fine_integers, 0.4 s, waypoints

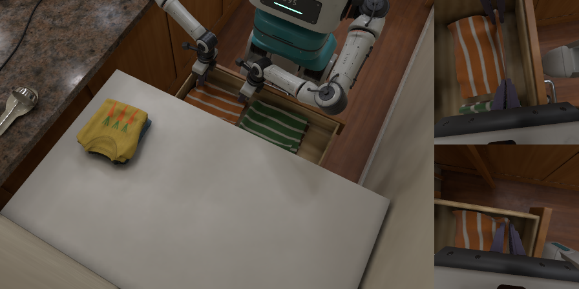R 272 -268 726, 3 -10 -99, -100 -2 -3, 13. L 268 -82 725, 3 -26 -97, -100 -2 -3, 4. Base. Camera 1093 274 2121, -38 -22 -90, -49 87 0
27182,-26815,72555,21999,-21640,1410,1268,26802,-8180,72457,21122,-20751,3061,428,0,0,0

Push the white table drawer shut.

26996,-26858,72455,22016,-21615,1362,3208,26514,-8176,72385,21146,-20724,3029,2828,-68,-1,0
